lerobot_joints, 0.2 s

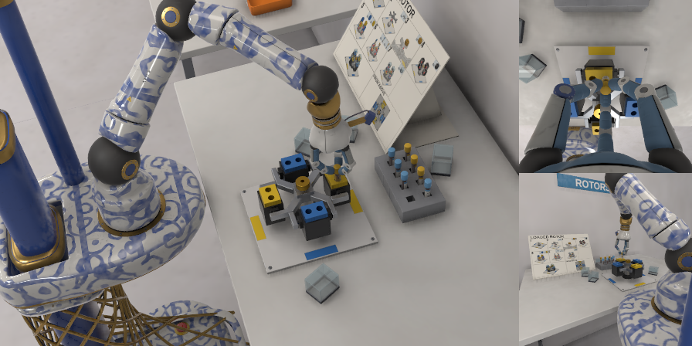R joints -34 41 -71 99 46 67 71, 525 -114 1054, 10 1 -100, -50 -86 -5, 11, tips 0 -13 146, 12 6 146, -12 7 146. Torso joints 581. Base. Camera 187 -1286 2358, 10 68 -73, 96 -26 -11
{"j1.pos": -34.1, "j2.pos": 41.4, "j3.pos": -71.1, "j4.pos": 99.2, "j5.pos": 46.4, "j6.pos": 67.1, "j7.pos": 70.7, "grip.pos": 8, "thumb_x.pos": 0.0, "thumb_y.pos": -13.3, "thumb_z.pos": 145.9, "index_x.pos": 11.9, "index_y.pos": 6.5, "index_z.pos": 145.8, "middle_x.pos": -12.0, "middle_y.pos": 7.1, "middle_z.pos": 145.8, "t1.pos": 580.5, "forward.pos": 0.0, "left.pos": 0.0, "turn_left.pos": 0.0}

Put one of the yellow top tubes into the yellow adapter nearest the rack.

{"j1.pos": -33.8, "j2.pos": 41.7, "j3.pos": -70.5, "j4.pos": 99.7, "j5.pos": 46.9, "j6.pos": 66.3, "j7.pos": 70.3, "grip.pos": 0, "thumb_x.pos": 0.0, "thumb_y.pos": -6.1, "thumb_z.pos": 142.1, "index_x.pos": 2.0, "index_y.pos": 1.0, "index_z.pos": 140.1, "middle_x.pos": -2.2, "middle_y.pos": 2.8, "middle_z.pos": 140.9, "t1.pos": 580.5, "forward.pos": 0.0, "left.pos": 0.0, "turn_left.pos": 0.0}
